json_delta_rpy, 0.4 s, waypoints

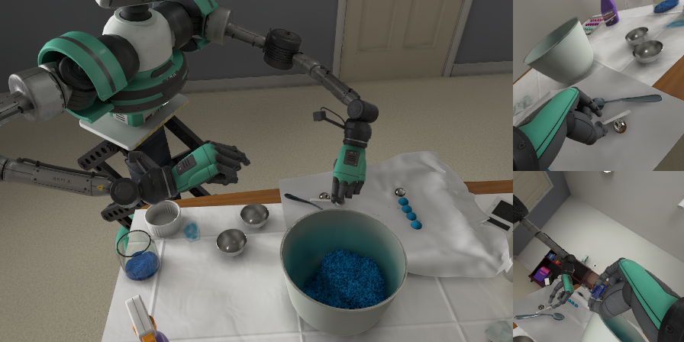R 468 -220 236, 51 60 -61, 40 46 79, 17, tips 15 24 125, 15 69 126, 6 44 74, -10 40 66, -21 39 60. L 616 -4 34, -13 -3 -99, -22 97 0, 8, tips 15 -30 125, 15 -63 125, 6 -44 75, -10 -40 66, -22 -39 60. Camera 805 -731 763, -38 65 -66, 89 46 -5

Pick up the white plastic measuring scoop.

{"right": {"position": {"x": 0.0, "y": 0.0, "z": -0.4}, "thumb": {"thumb_x": 0.0, "thumb_y": -0.3, "thumb_z": -0.4}, "index": {"index_x": -0.6, "index_y": 0.3, "index_z": -0.6}, "middle": {"middle_x": -0.3, "middle_y": 0.0, "middle_z": 0.6}, "ring": {"ring_x": 0.0, "ring_y": 0.0, "ring_z": 0.6}, "little": {"little_x": 0.3, "little_y": 0.8, "little_z": -0.4}}, "left": {"position": {"x": -0.4, "y": 0.2, "z": -23.4}, "thumb": {"thumb_x": 0.1, "thumb_y": 0.0, "thumb_z": 0.0}, "index": {"index_x": -0.3, "index_y": -0.5, "index_z": 0.1}, "middle": {"middle_x": -0.1, "middle_y": 0.1, "middle_z": 0.0}, "ring": {"ring_x": 0.0, "ring_y": 0.0, "ring_z": 0.1}, "little": {"little_x": 0.2, "little_y": 0.0, "little_z": 0.1}}}
